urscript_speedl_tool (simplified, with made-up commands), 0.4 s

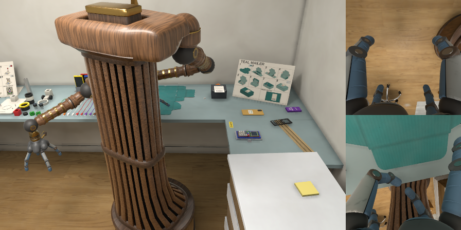R -202 1048 1757, 5 100 1, 48 -1 -88, 20, tips 0 -20 163, 146 0 157, 0 20 163, -143 0 160. L -910 1205 1450, 0 100 0, 75 0 66, 195, tips 0 110 179, 110 0 179, 0 -110 179, -110 0 179. Base. Camera 1866, -2 52 85, 100 4 0

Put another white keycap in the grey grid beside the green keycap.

right: speedl(in_tool([-0.132, -0.173, 0.006, 0.03, 0.01, -0.59]), a=5)
right: rq_move(228)
right: set_thumb([0.000, 0.000, 0.000])
right: set_index([0.000, 0.000, 0.000])
right: set_middle([0.000, 0.000, 0.000])
right: set_ring([-0.003, 0.000, -0.005])
left: speedl(in_tool([0.000, 0.000, 0.000, 0.00, 0.00, 0.00]), a=5)
left: rq_move(0)
left: set_thumb([0.000, 0.000, 0.000])
left: set_index([0.000, 0.000, 0.000])
left: set_middle([0.000, 0.000, 0.000])
left: set_ring([0.000, 0.000, 0.000])
set_base([0.000, 0.000, 0.000])
